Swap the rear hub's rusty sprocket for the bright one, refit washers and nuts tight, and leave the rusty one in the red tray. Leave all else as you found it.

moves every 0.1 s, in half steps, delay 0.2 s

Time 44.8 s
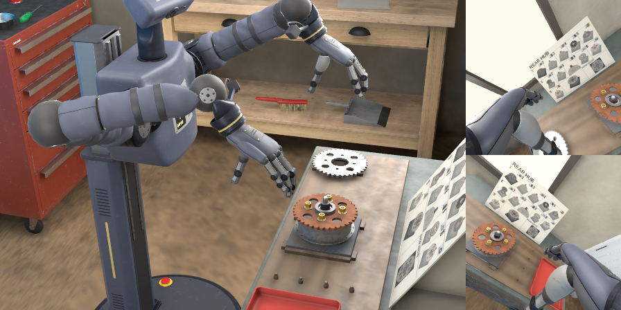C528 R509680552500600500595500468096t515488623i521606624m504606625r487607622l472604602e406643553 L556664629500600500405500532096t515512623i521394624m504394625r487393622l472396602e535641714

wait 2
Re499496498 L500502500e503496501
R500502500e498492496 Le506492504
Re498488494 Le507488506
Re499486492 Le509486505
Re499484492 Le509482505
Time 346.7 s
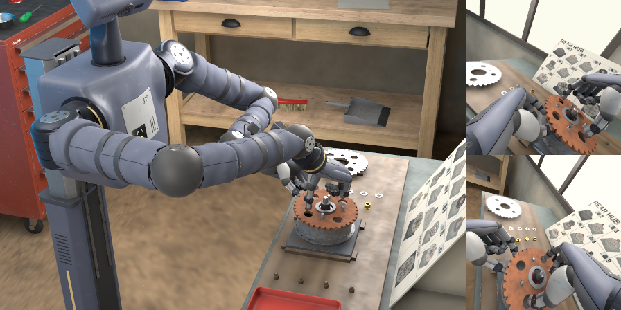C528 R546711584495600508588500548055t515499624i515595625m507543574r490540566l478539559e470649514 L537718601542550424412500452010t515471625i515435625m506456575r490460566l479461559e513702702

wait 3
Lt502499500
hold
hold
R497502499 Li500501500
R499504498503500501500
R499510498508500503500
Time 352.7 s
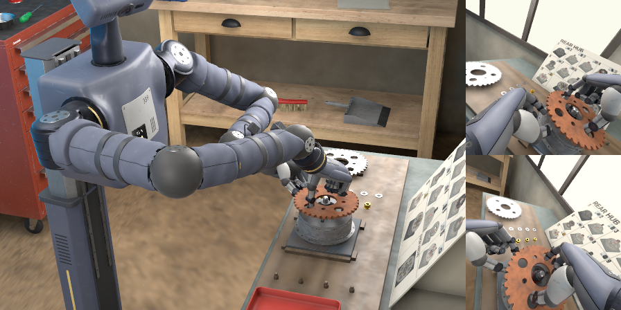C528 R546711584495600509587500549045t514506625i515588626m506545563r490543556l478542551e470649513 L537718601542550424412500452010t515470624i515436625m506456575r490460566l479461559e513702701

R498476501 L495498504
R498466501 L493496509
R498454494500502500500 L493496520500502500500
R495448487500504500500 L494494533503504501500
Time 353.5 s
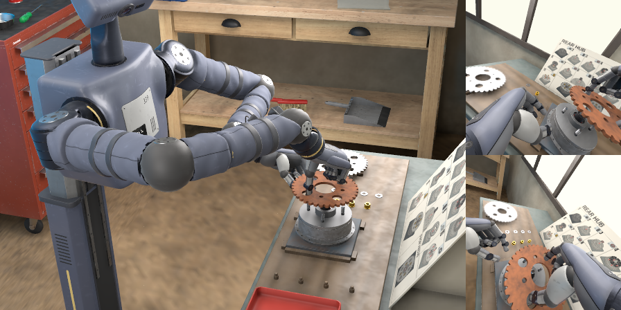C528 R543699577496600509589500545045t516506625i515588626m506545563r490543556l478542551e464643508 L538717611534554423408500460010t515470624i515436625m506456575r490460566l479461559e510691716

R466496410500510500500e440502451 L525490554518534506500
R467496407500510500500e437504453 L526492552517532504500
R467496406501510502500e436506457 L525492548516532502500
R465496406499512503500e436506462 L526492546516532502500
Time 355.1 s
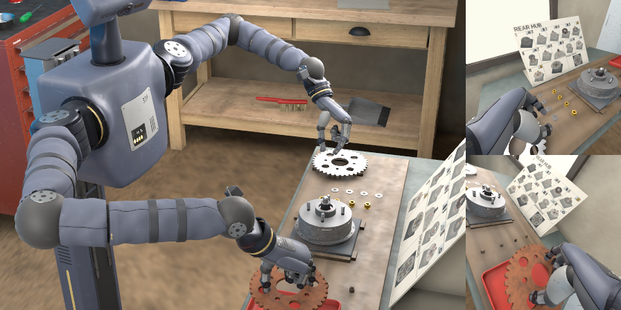C528 R518713505498600510599500517045t516506625i515588626m506545563r490543556l478542551e418654483 L557712650475589461416500554010t515470624i515436625m506456575r490460566l479461559e493659739

R501526502 L522496543512532488500
R498514501 L523502544512532488500
R498504501 L523514544512534486500
L519528540510532487500
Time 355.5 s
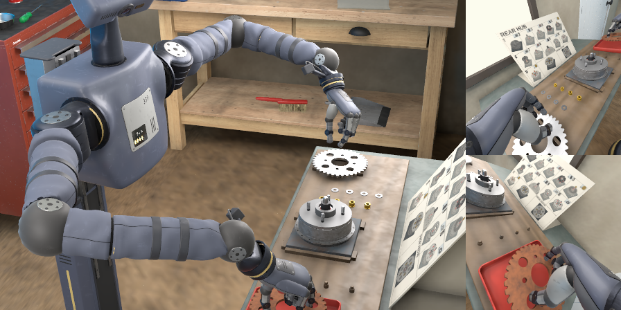C528 R518721505498599510599500516045t516506625i515588626m506545563r490543556l478542551e419657483 L563712660475594476432500573010t515470624i515436625m506456575r490460566l479461559e496661737

L514542529510530487500
L507550517508526488500
L501542508505520491500
L499528503504512494500
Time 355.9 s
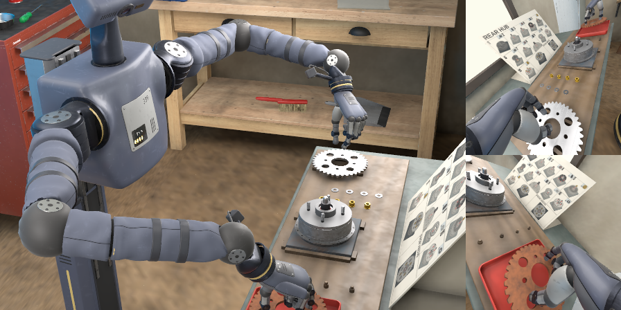C528 R518722505498600510599500516045t516506625i515588626m506545563r490543556l478542551e419657483 L566722667480597489451500587010t515470624i515436625m506456575r490460566l479461559e499663735

L499514503
hold
L498498501500500500500
hold
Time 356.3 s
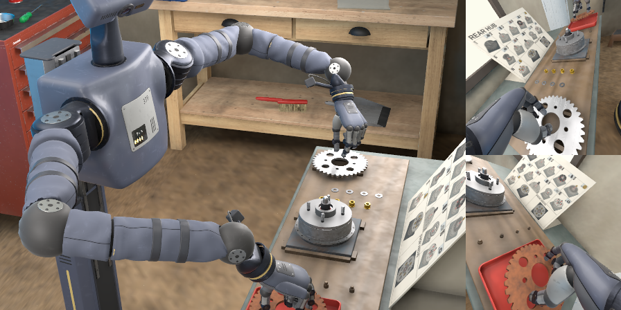C528 R518722505498600510599500516045t516506625i515588626m506545563r490543556l478542551e419657483 L566724667482598491455500589010t515470624i515436625m506456575r490460566l479461559e500664735

hold
hold
hold
hold
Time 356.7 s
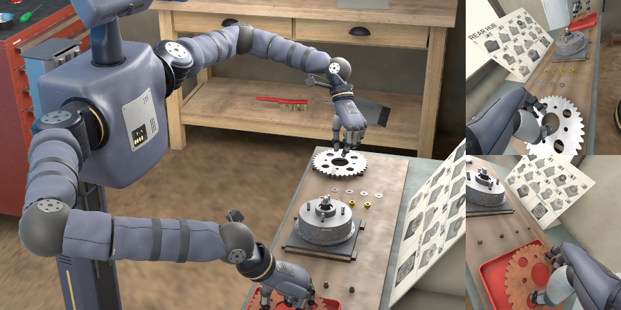C528 R518722505498600510599500516045t516506625i515588626m506545563r490543556l478542551e419657483 L566724667481598491455500589010t515470624i515436625m506456575r490460566l479461559e500664735

R498500501 Lt500509500i500492500
R499508503 Lt500517500i500483500
R499518503 Lt500524500i499476500
R498526501 Lt500523500i499477500
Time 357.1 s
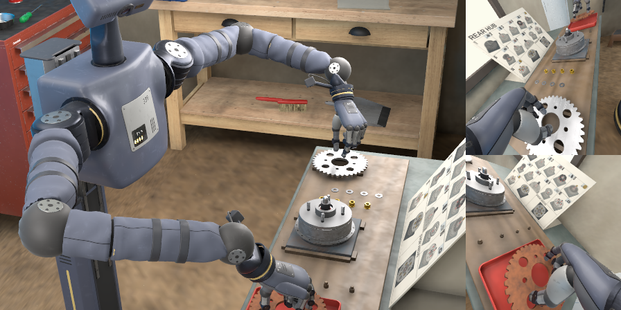C528 R518723505498600510599500516045t516506625i515588626m506545563r490543556l478542551e419657483 L566724667482598491455500589027t515482624i515424626m506456575r490460566l479461559e500664735

R498530501 L501500502i500485500
R500528500
R500522500
R498514501
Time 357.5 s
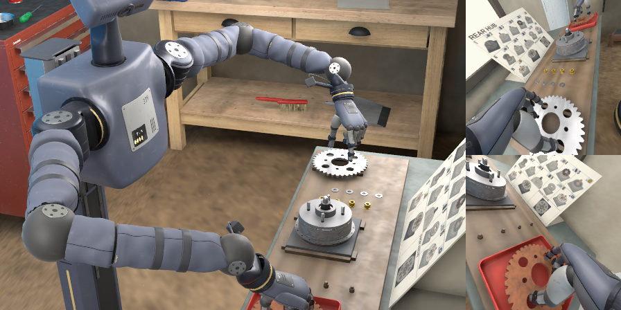C528 R518730505498599510599500516045t516506625i515588626m506545563r490543556l478542551e420660484 L566724667482598491455500589055t515501624i515405626m506456575r490460566l479461559e500665735

R498506501
R498502501
R500498500
hold
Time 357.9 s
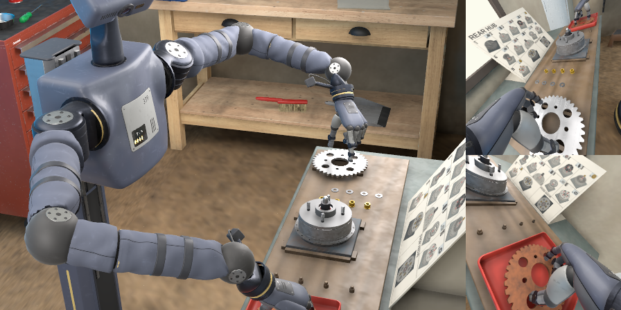C528 R518733505498600510599500516045t516506625i515588626m506545563r490543556l478542551e420661484 L566724667482598491455500589056t515501624i515405626m506456575r490460566l479461559e500665735

hold
hold
R498498501t500519499i501481499 L497506499
R498498501500502500500t500499500i500499500 L499512498
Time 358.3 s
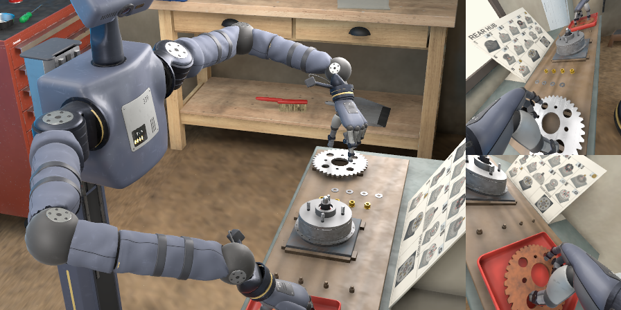C528 R518733505498600510599500516045t516506625i515588626m506545563r490543556l478542551e420661484 L566724667482598491455500589056t515501624i515405626m506456575r490460566l479461559e500665735

Rt500498500i500501500 L500520500
R500498500500498500500t500498500i500503500 L500524500
Rt500498500i500504500 L499522498
R498502501500500500500t500494500i500506500m500499503r500499502l500499501 L499516498
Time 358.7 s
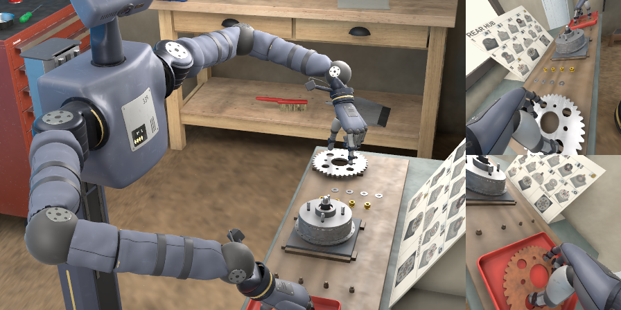C528 R518732505499600510599500516049t515503625i515590626m506545563r490543556l478542551e420661484 L566728667481598491455500589056t515501624i515405626m506456575r490460566l479461559e501666734

Rt500495500i500504500m500499506r500497503l501498505 L500512500
Rm500500507r500498506l500499503 L500508500500498500500
R500496500m500500506r500499504l501498504 L500504500500494500500
R500492500m500500505r500500503l501498503 L498500501500488500500
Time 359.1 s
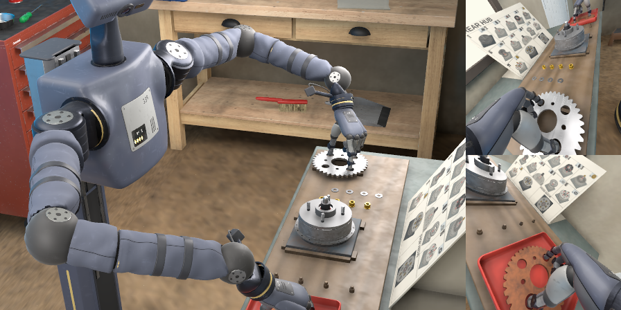C528 R518733505499600510599500516057t515498625i515595626m506544568r490540559l478540555e420661484 L566731667481598491454500589056t515501624i515405626m506456575r490460566l479461559e501666734

R500484500t500501500m500500504r500500502 L499498503499480498500
R498476501r500500502l500500502e495482498 L498498501499474498500
R498458501498506501500r500500502 L498498501500470500500
R496442500497510499500r500500502l500500501 L498500501500470500500t502501500
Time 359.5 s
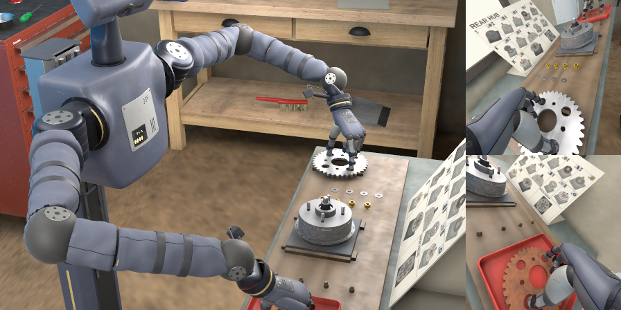C528 R518729505499600510599500516056t515498625i515595626m506544574r490540563l479538558e420659484 L566731667484598488443500582055t513500624i516405626m506456575r490460566l479461559e498665736

R487428499497516499500r500500502l500500501 L499500503500470500500t503501500i499500499
R473420498498522501500 L499500503500470500500
R457420496496526502500 L499500503500470500500t504501500
R442424496494528500500 L498500501500470500500t504501500
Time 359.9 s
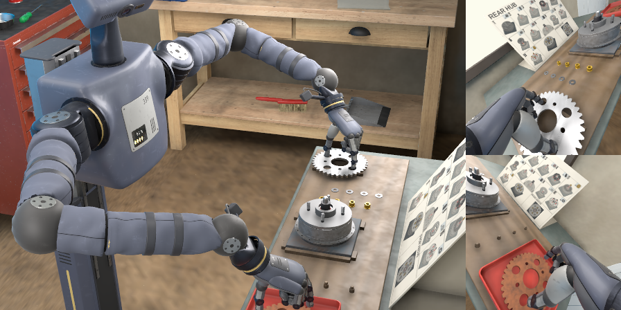C528 R515715505500600508600500504056t515499625i515595626m506544574r490540565l478539559e414654483 L566731667486598485426500567055t513501624i516406625m506456575r490460566l479461559e495662738

R435426495494532500500 L498500501500476500500
R430428495494534502500 L500500500500484500500t504502500i498499500
R429428495494532502500 L500500500500498500500
R430430495496530502500 L500500500500510500500i498498500
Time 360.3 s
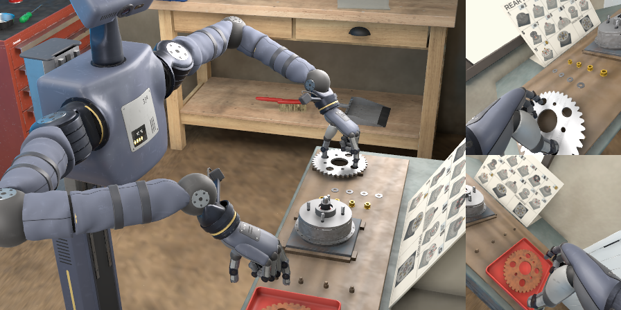C528 R502698503501600504598499480056t515499625i515595626m506544574r490540565l478539559e400650483 L566731667489598483416500554055t515501624i515406625m506456575r490460566l479461559e493661739

R435434495497526503500 L500500500500510500500
R442442496497520503500 Li500499500
R455456497497512503500 L500500500i501501500
R471472499499508503500 Lt500501500
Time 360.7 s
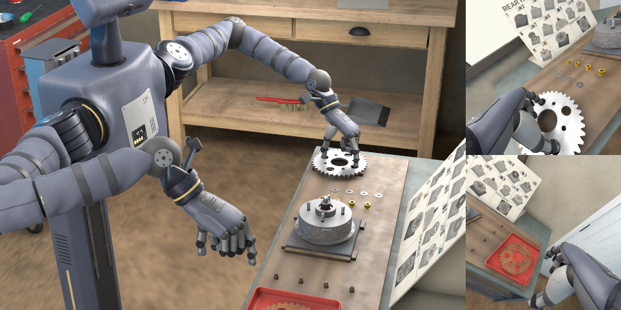C528 R486683502502600500592499460056t515499625i515595626m506544574r490540565l478539559e389650484 L566731667488598483419500558056t517501624i514404625m506456575r490460566l479461559e494661739

R487488499 Lt499501500
hold
Lt499501500
Lt499500500
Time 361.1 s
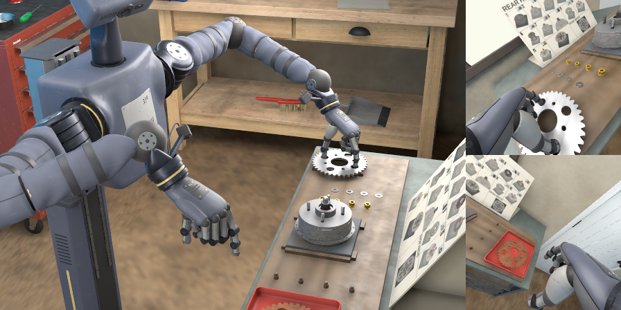C528 R484680502501600500591499458056t515499625i515595626m506544574r490540565l478539559e387651485 L566731667488598483419500558056t516502624i515405625m506456575r490460566l479461559e494661739

Lt499499500
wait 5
L500502500500502500500
L500506500500506500500
L499508498500506500500
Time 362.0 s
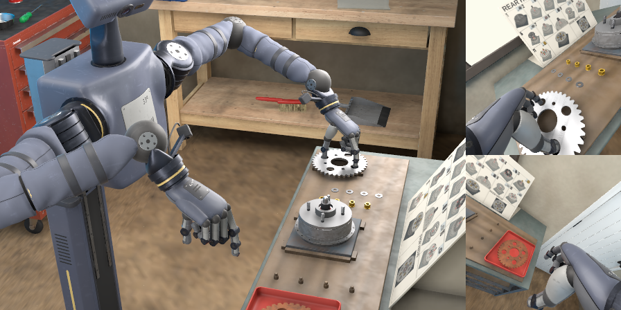C528 R484680502500600500591500458056t515499625i515595626m506544574r490540565l478539559e387650485 L566731667488598483419500558056t515501624i515405625m506456575r490460566l479461559e494662739

L499506498500506500500
hold
hold
L498500501
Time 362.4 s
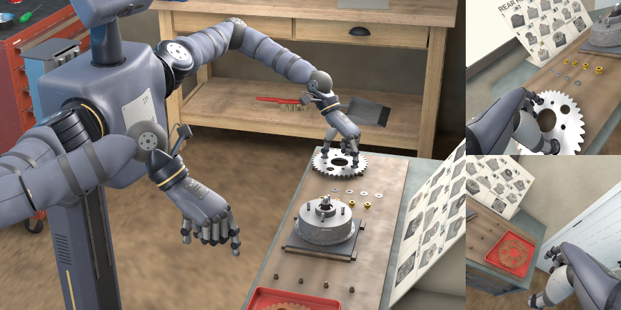C528 R484680502500600500591500458056t515499625i515595626m506544574r490540565l478539559e387650485 L566733667488598484421500562056t515501624i515405625m506456575r490460566l479461559e494662738

hold
hold
hold
Lt499492500i500509500
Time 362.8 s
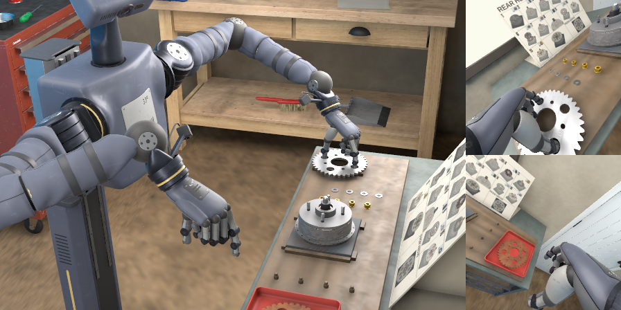C528 R484680502500600500591500458056t515499625i515595626m506544574r490540565l478539559e387650485 L566733667488598484421500562056t515501624i515405625m506456575r490460566l479461559e494662738

Lt499488500i500512500
Lt500492500i500506500
L500500500t501492501i501508501m500501498r500500499l500500499
Lt501478499i502522499m500500497r500500497l500500498
Lt502465496i503536496m500500497l500500497
Lt502465495i503536495m500500497r500500497
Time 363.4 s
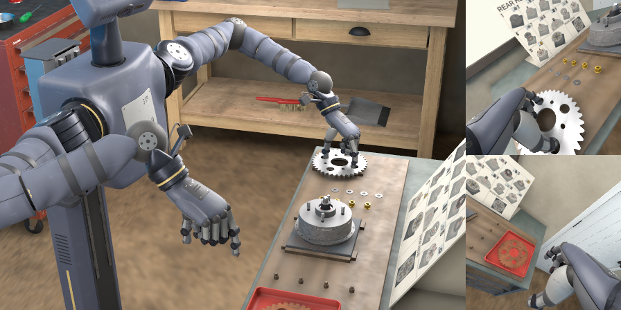C528 R484680502500600500591500458056t515499625i515595626m506544574r490540565l478539559e387650485 L566733667488598484421500562046t515495625i515411626m506456573r490460565l479461559e494662738

Lt502463494i503537494m500500497r500500497l501500497
L500500500i503537493m500500497r500500497
Lm500500497r500500497l501499498
Lm500500497r500500497l500500498
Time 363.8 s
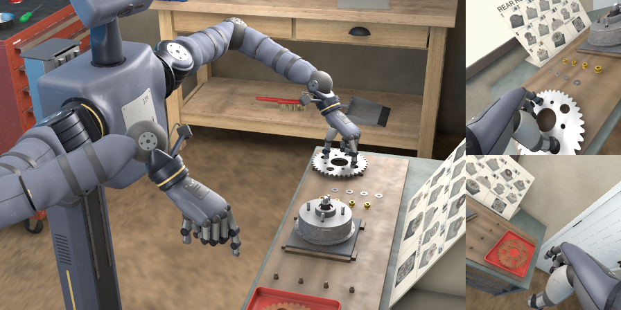C528 R484680502500600500591500458056t515499625i515595626m506544574r490540565l478539559e387650485 L566733667488598484421500562045t515494625i515412626m506456569r490460561l479461555e494662738

hold
Lt503463493m500500497r500499497l500500498
hold
L500496500t503463494m500500497l500499499
L500490500
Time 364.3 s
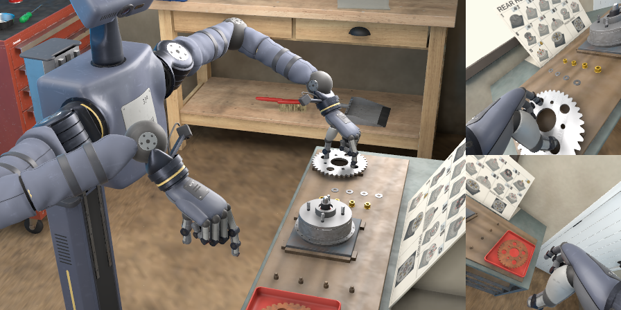C528 R484680502500600500591500458056t515499625i515595626m506544574r490540565l478539559e387650485 L566733667488598484421500562045t515494625i515412626m506456565r490459558l479460552e494662738

L500484500m500499498r499499499l500499499
L500474500500500500500
L500466500
L500464500r500498499l500499499
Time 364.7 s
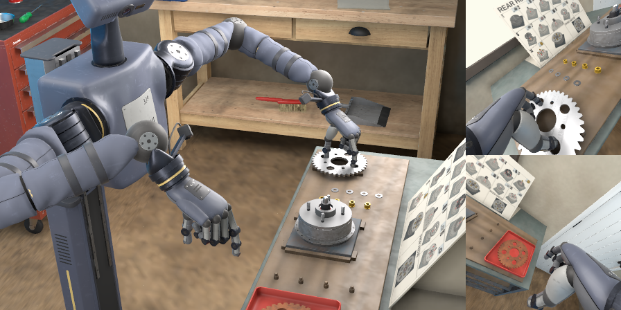C528 R484680502500600500591500458056t515499625i515595626m506544574r490540565l478539559e387650485 L566730667487598484421500562046t515495625i514413626m506455563r490459557l478459551e494662739

L500472500
L499482498
L499490498
hold
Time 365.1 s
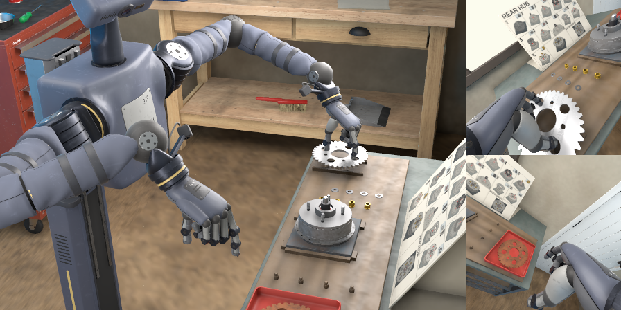C528 R484680502500600500591500458056t515499625i515595626m506544574r490540565l478539559e387650485 L566725667487598484421500562046t515495625i514413626m506455562r490457556l478458550e493661739

hold
hold
hold
L497494499
hold
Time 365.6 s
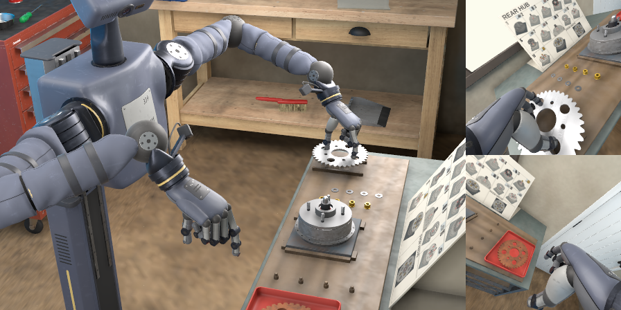C528 R484680502500600500591500458056t515499625i515595626m506544574r490540565l478539559e387650485 L566725667487598484421500562046t515495625i514413626m506455562r490457556l478458550e493661739

hold
hold
hold
hold
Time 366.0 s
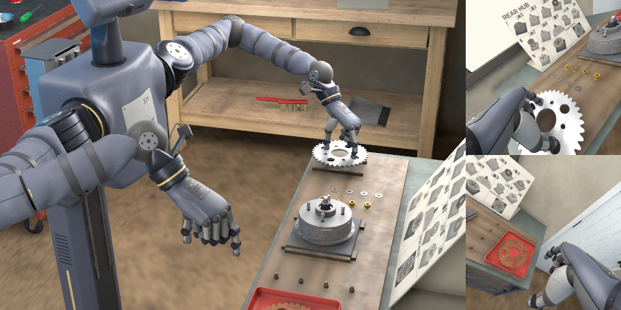C528 R484680502500600500591500458056t515499625i515595626m506544574r490540565l478539559e387650485 L566725667487598484421500562046t515495625i514413626m506455562r490457556l478458550e493660739

hold
L500488500
L499480498500502500500
L497470493
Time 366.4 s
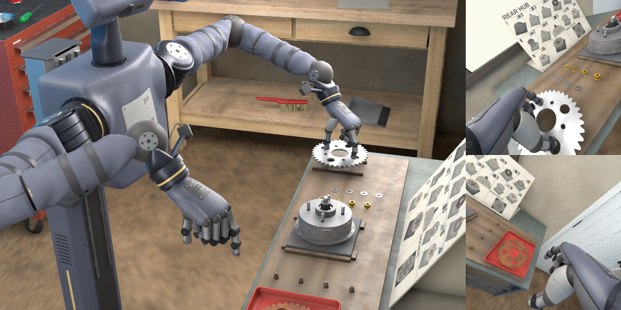C528 R484680502500600500591500458056t515499625i515595626m506544574r490540565l478539559e387650485 L566725667487598484421500562046t515495625i514413626m506455562r490457556l478458550e493660739

L493462483500504500500
L491458463500506500500
L485460443500508500500
L482462432500508500500
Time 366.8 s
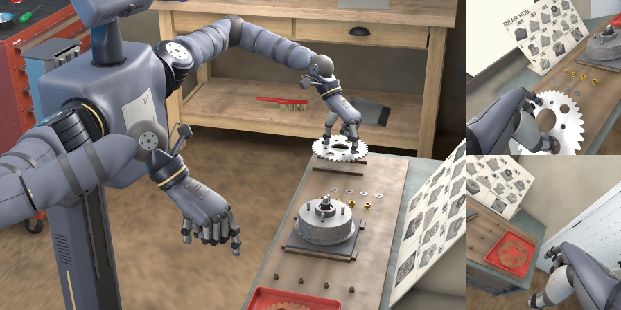C528 R484680502500600500591500458056t515499625i515595626m506544574r490540565l478539559e387650485 L565717661487598484424500565046t515495625i514413626m506455562r490457556l478458550e494660739

L481464425500510500500e534508479
L480464422500510500500
L480464422499512498500
L479466420499512498500
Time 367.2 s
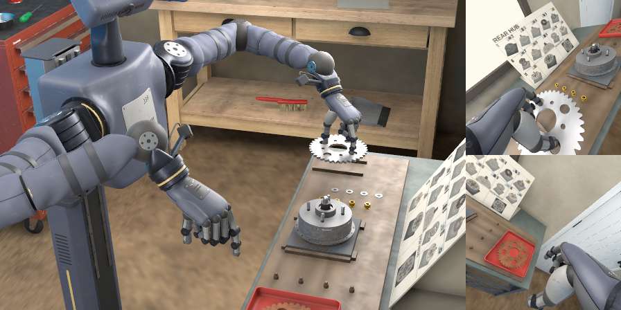C528 R484680502500600500591500458056t515499625i515595626m506544574r490540565l478539559e387650485 L561711647486598485428500569046t515495625i514413626m506455562r490457556l478458550e501663734

L481464419499512498500
L479468420500514500500
L479470420500514500500
L478474418500512500500
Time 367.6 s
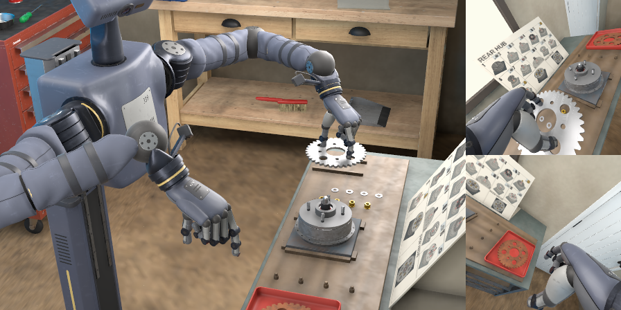C528 R484680502500600500591500458056t515499625i515595626m506544574r490540565l478539559e387650485 L556704627485598487436500577046t515495625i514413626m506455562r490457556l478458550e511666725

L478480416499512498500e545506442
L478486416499512498500e543502438
L479490415499512498500e542502435
L479494415500512500500
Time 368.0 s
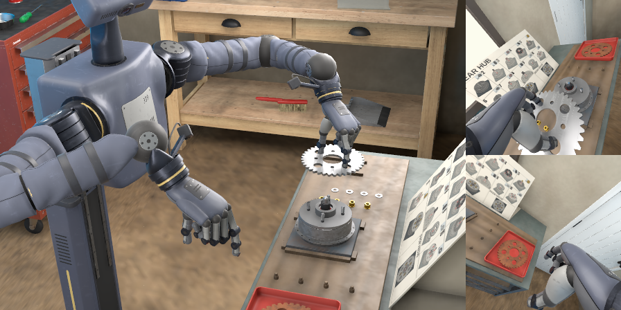C528 R484680502500600500591500458056t515499625i515595626m506544574r490540565l478539559e387650485 L553701611485598488442501582046t515495625i514413626m506455562r490457556l478458550e521668712

L478494418500510500500
L479494424499508498500
L482496432499508498500
L486502445498506501500
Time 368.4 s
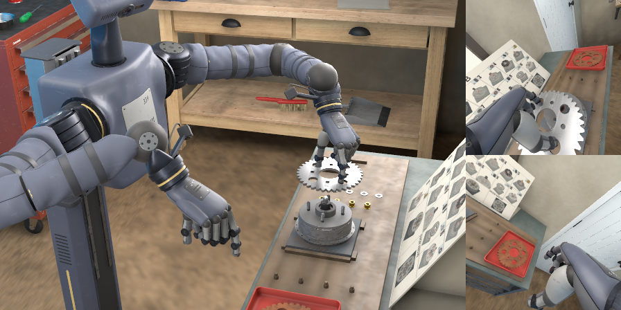C528 R484680502500600500591500458056t515499625i515595626m506544574r490540565l478539559e387650485 L548701593484598490449501586046t515495625i514413626m506455562r490457556l478458550e529670697

L488506462498504501500
L493510479
L497508493499502498500
hold
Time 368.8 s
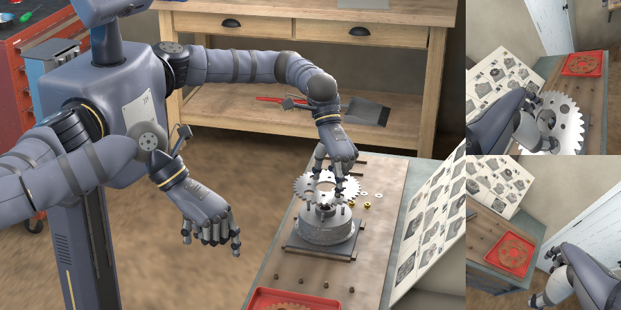C528 R484680502500600500591500458056t515499625i515595626m506544574r490540565l478539559e387650485 L546703584483598490452501588046t515495625i514413626m506455562r490457556l478458550e531671689

hold
L500496500
hold
L498496501
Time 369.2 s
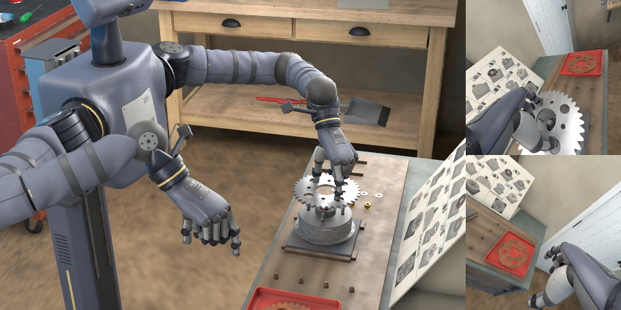C528 R484680502500600500591500458056t515499625i515595626m506544574r490540565l478539559e387650485 L546704584484598490453501588046t515495625i514413626m506455562r490457556l478458550e531672689

hold
hold
hold
hold
L500500500
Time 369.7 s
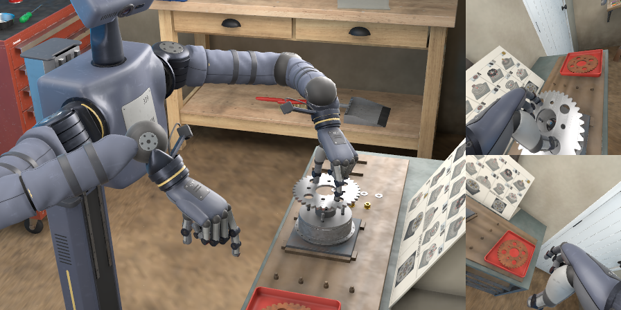C528 R484680502500600500591500458056t515499625i515595626m506544574r490540565l478539559e387650485 L546704584484598490453501588046t515495625i514413626m506455562r490457556l478458550e531672689

L501508502
L499516503501500502500
L499520503499500503500
L498520501
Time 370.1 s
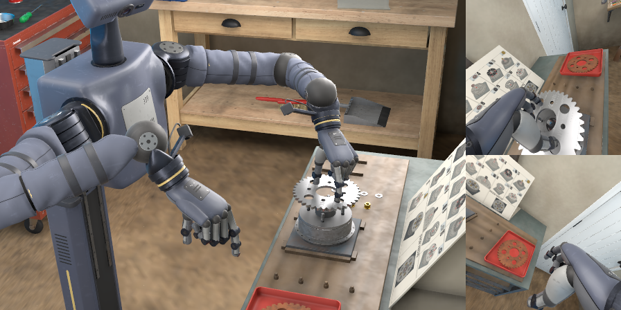C528 R484680502500600500591500458056t515499625i515595626m506544574r490540565l478539559e387650485 L546706584484598490453501588046t515495625i514413626m506455562r490457556l478458550e531673689

L500518500
L500512500
L498508501
L498504501
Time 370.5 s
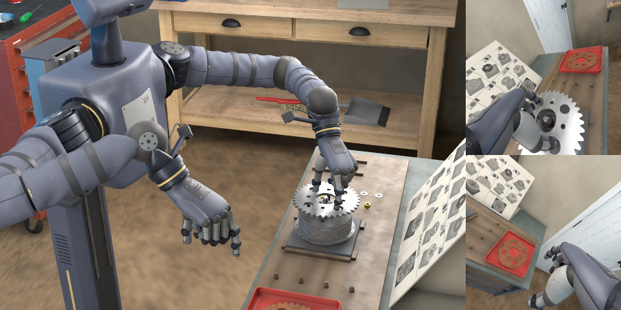C528 R484680502500600500591500458056t515499625i515595626m506544574r490540565l478539559e387650485 L546711584482598489453501588046t515495625i514413626m506455562r490457556l478458550e530676689

L498504501
L498502501
L498502501
hold
